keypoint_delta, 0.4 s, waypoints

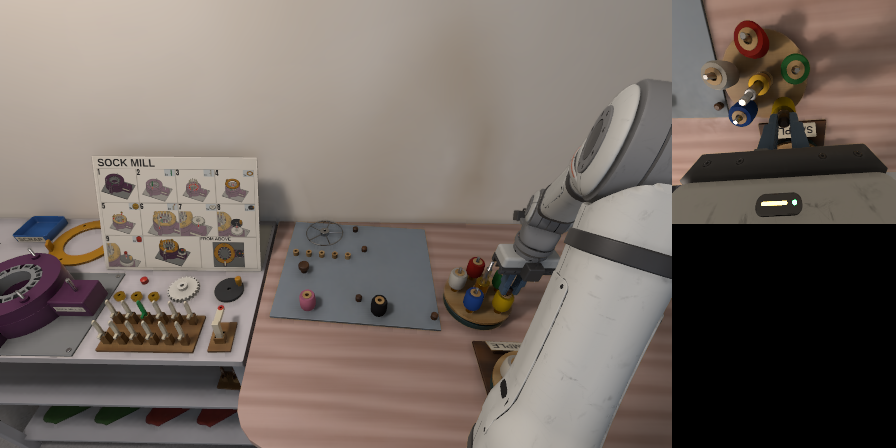R 394 599 469, 0 100 0, 100 0 -2, 16. Base. Camera 721, 0 65 76, 100 0 0

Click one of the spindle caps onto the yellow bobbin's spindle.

R500507500507500500493500500
